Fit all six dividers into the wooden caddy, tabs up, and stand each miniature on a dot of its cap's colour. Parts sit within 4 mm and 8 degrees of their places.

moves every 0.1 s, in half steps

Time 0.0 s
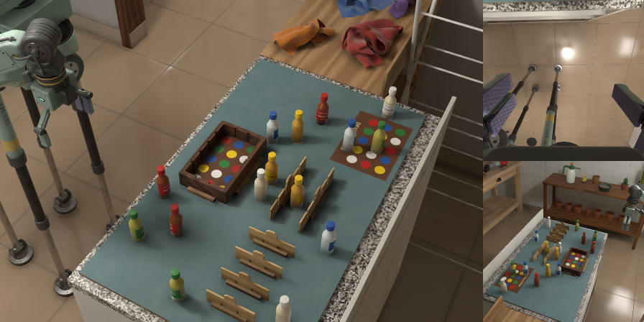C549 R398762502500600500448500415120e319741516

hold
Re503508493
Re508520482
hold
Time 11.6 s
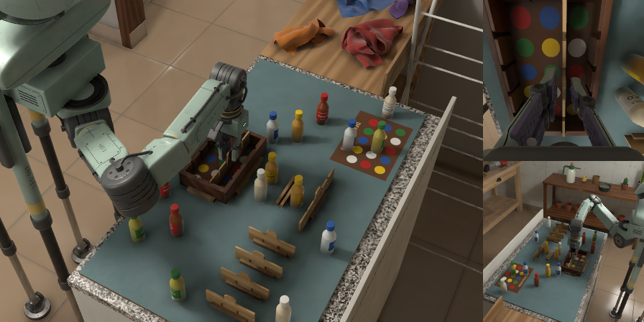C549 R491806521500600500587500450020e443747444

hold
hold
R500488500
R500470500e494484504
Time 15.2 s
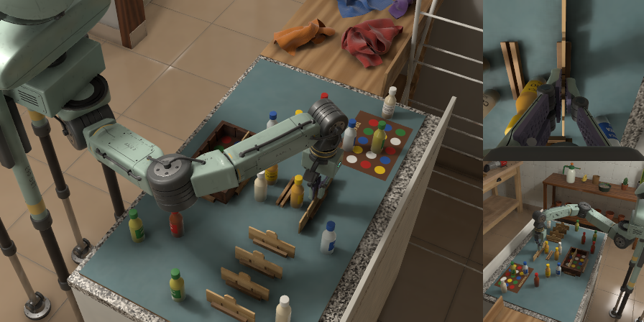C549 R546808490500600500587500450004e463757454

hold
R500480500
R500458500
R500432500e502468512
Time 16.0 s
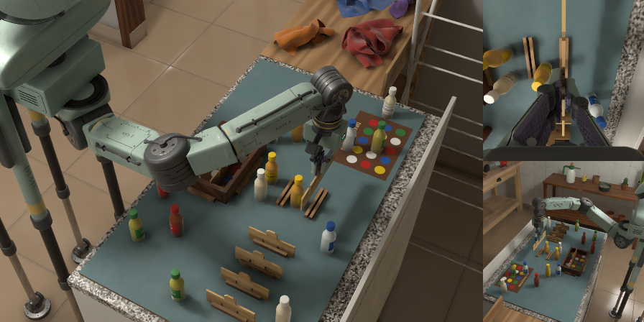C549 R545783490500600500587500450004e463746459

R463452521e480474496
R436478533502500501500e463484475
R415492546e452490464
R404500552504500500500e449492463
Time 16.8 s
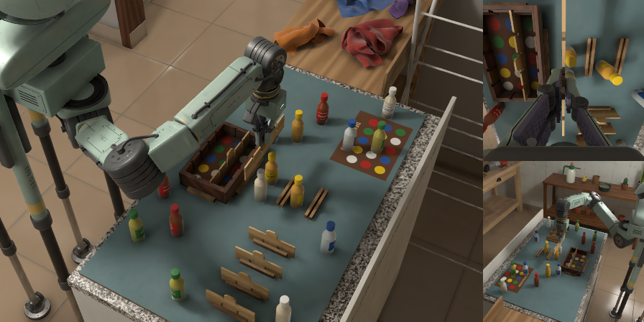C549 R513778508502600502587499450004e446739449

R400502555e463492484
R403506554502500501500e468492488
R406514551504500500500e472494490
R417534547e484510487
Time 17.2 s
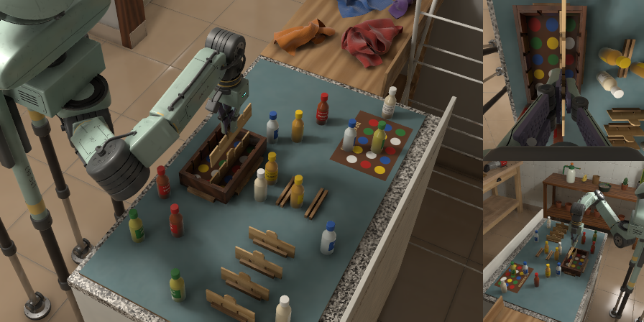C549 R490780521503600503587499450004e438737446

R435554535e510544482
R459556524e519548486
R482542512
R493528506
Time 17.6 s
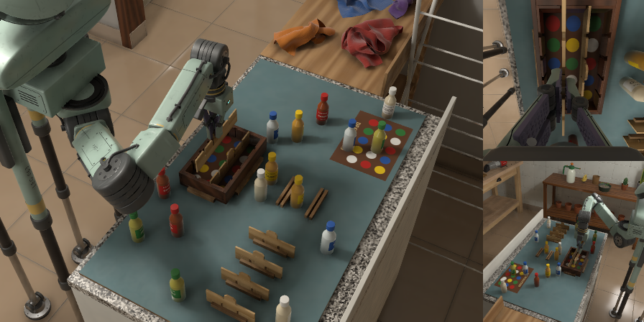C549 R483791526502600504587500450004e440744444

R497516501
hold
R500502500
hold
hold
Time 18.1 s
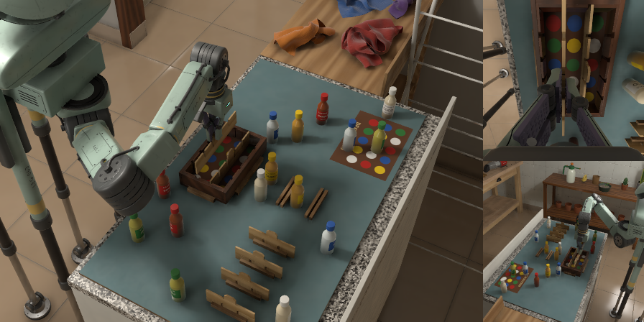C549 R483792526502600504587500450004e440745443

R502506501
R502514501
R501520498
R497520497
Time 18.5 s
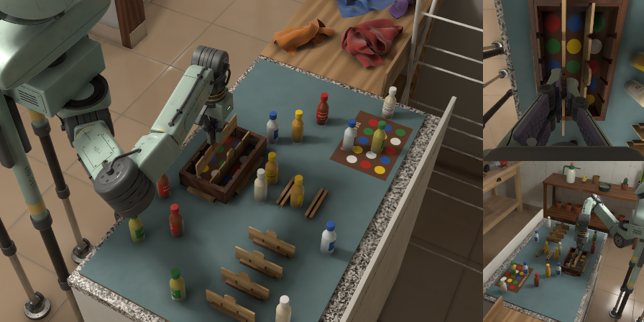C549 R483795526502600504587500450004e441747443

R497518497
R499520497
R502522501497500501500
R503526503494500504500
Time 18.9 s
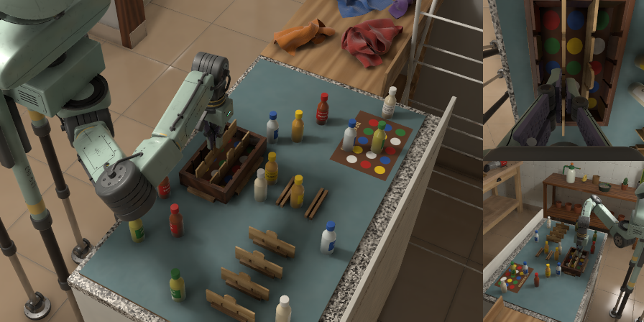C549 R483800525502600503587500450004e441749443

R500526504494500504500
R501526503
R502520501498500499500
R500514500e501496503
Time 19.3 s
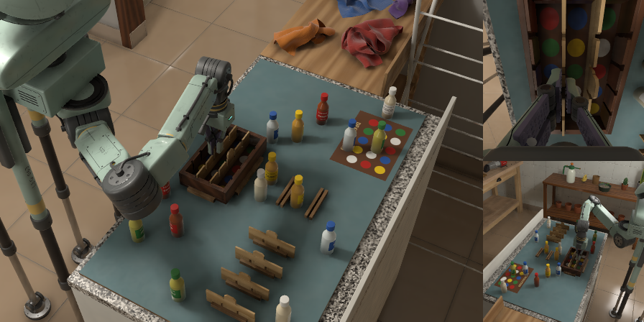C549 R483805526500600501587500450004e444749444

hold
hold
hold
R500500500500500500514
hold
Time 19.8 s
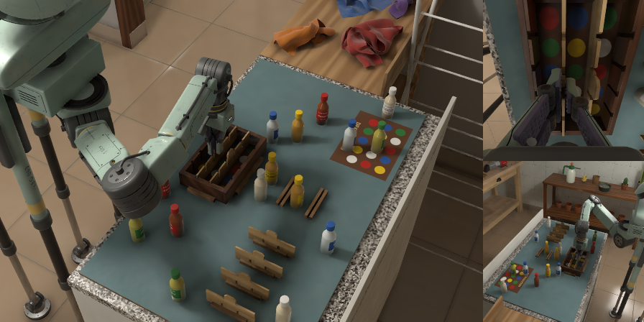C549 R483805526500600500587500450004e444748444

hold
hold
hold
hold
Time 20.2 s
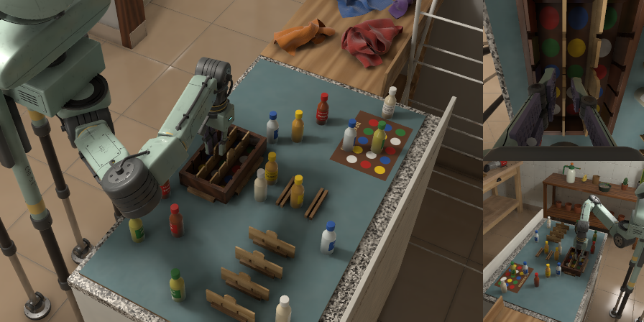C549 R483805526500600500587500450020e444748444

R500498500
R500480500
R501458498
R503440493500504500500
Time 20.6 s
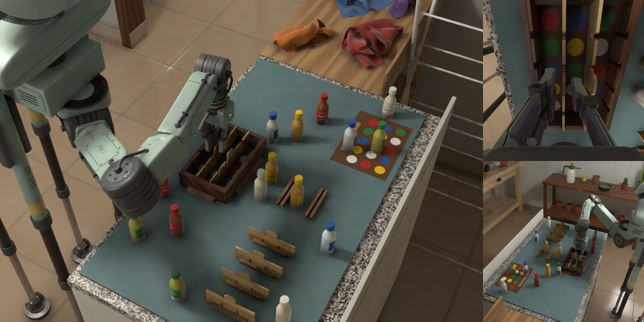C549 R483801526500600500587500450020e443747444

R508432486500510500500
R516448468499522502500e473476497
R525464452499532502500e463480491
R529484443500538500500e462490488
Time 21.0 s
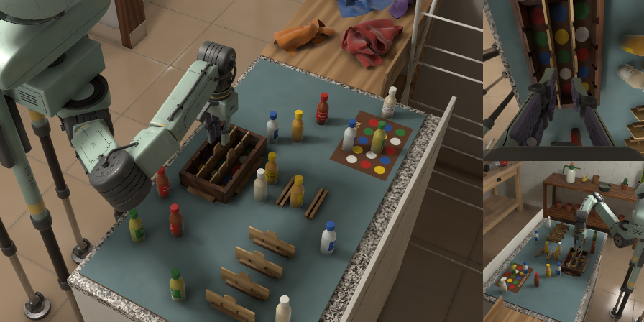C549 R485790521500600500581500441020e438742444

R532494442500540500500e464496487
R529500443500538500500e468498488
R529502443500538500500e471496492
R528500445498538499500
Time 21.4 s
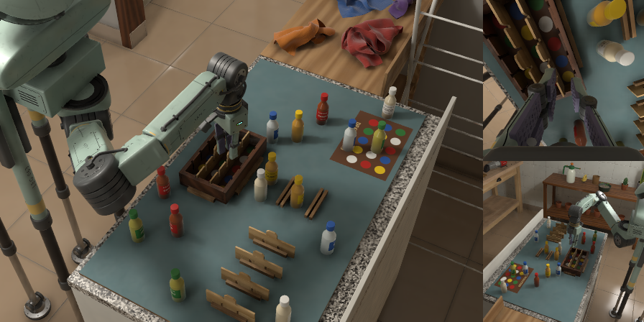C549 R492789507500600501558501419020e431742441

R530500441498540499500
R529500443500538500500
R529502443500538500500
R528500445498538499500e485490500
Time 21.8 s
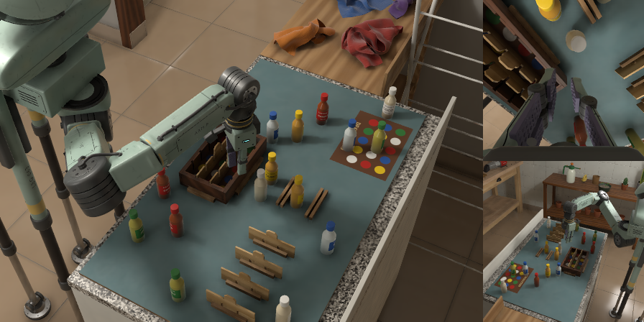C549 R497789496500600501536501407020e427742440

R532500442498538499500e487488501
R532498442498538499500e489492500
R529500443500538500500
R529500443500540500500e503520493
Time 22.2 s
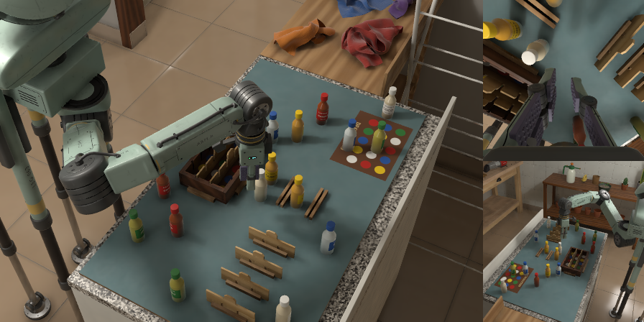C549 R504789482500600501505501400020e425740440

R529500443498538499500e508526491
R528500445498538499500e506512496
R528500445498538499500e502498501
R529502443498538499500e503496503
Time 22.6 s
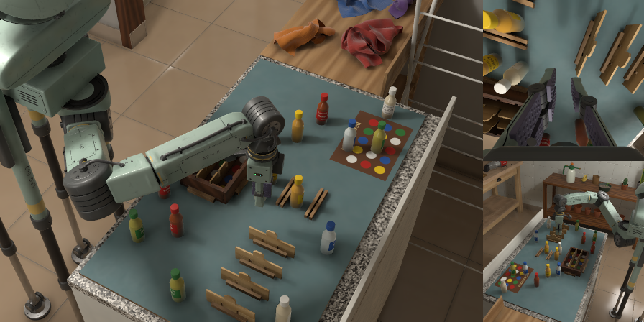C549 R510789470500600500476500403020e427743439

R530504445501536498500e506498502
R526514450500532500500
R521524461498526499500
R513528475498516499500
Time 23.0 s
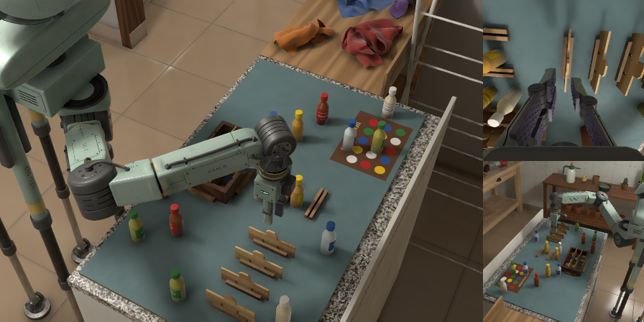C549 R515791460500600501456500410020e428744439

R505522489498508499500
R502514496
hold
hold
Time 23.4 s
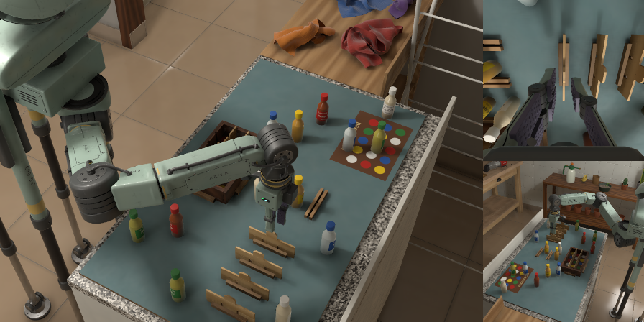C549 R516795458500600500450500413020e429745439

hold
R498516499
R498532499
R498542499502500501500
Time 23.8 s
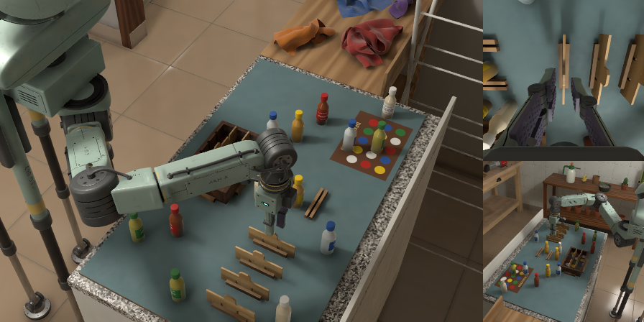C549 R516799458500600500451500413020e428747438

R500542500e498516495
R500532500
R500518500500500500480
R500510500
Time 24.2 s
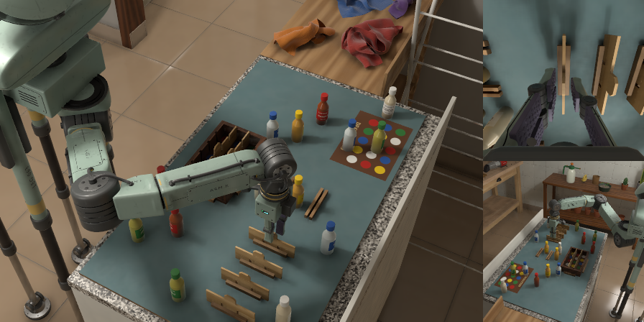C549 R516806458500600500450500413019e428750437

hold
hold
hold
hold
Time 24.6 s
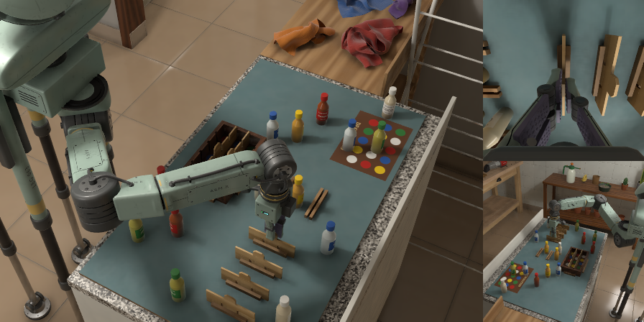C549 R516806458500600500451500413004e428750437

hold
hold
R499482502
R499460502
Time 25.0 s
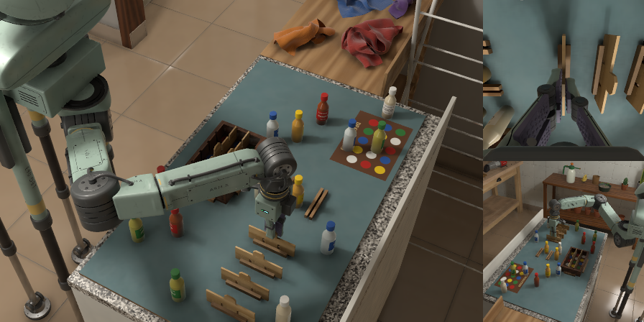C549 R516803458500600500450500413003e428750437

R497434507e498468510
R493418517e498458514
R485414535498500499500e495452517
R478418556499500497500e492454518
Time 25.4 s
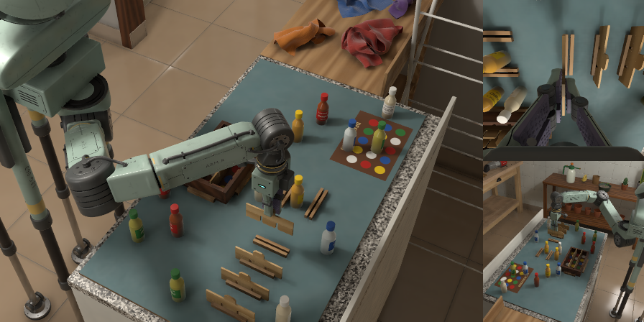C549 R514786464501600499451500413003e427742440

R471436572e492466514
R466450583498500499500e502490505
R463470591499500497500e506498502
R462488595
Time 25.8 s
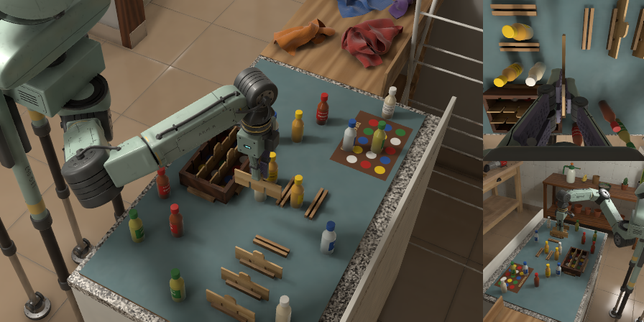C549 R507777482503600498450500413003e427737442

R461496596501500498500
R460500603499500497500e525504507
R461500601e534506508
R461502601501500498500e535496515
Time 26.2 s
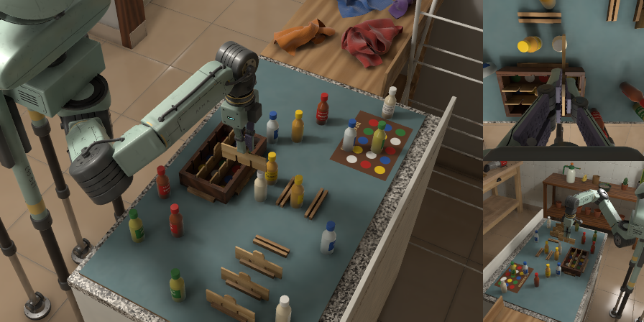C549 R499777503505600497450500413003e431737444

R459500600499500497500e545502517
R460502598e550500521
R466510590501500498500e549498523
R471518577e554510521
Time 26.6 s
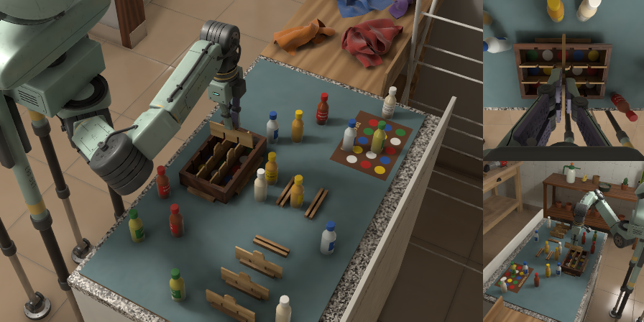C549 R491778523507600496450500413003e440735448

R480526552e544518514
R491528527500500500500e524514506
R496522509e508508501
R499514502
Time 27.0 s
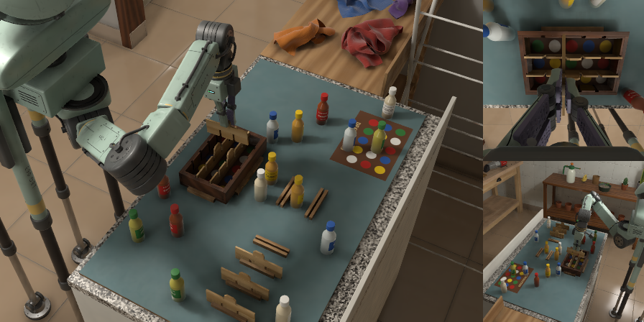C549 R489783528507600496450500413003e447738450

R500506500
R500502500
hold
hold
R500516500
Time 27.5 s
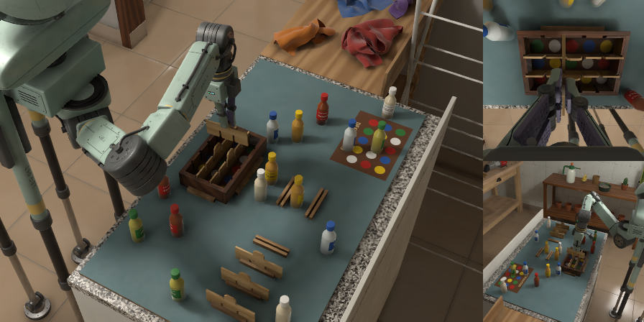C549 R489784528507600496450500413003e446738450

R502532501
R502540501501500498500
R500538500
R498530499
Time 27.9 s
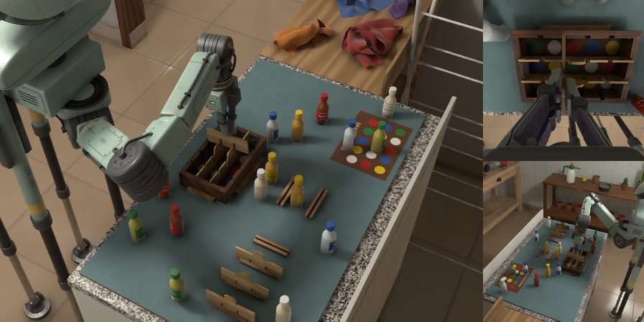C549 R489792528508600496450501413003e447741449

R497524501
R497520501502500501500
R499520502501500503500
R503522499504500506500
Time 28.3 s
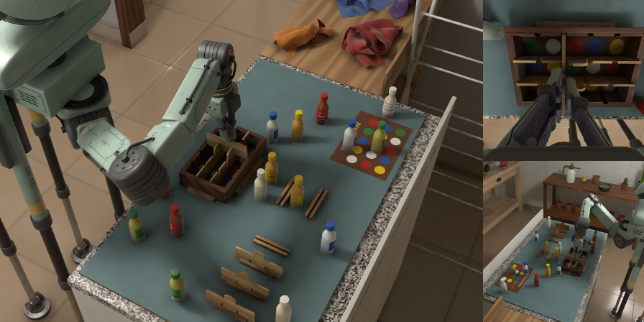C549 R489796528507600497450501413003e448744448

R505526498505500509500
R506528496505500509500
R506526496504500506500
R503520499e501508498
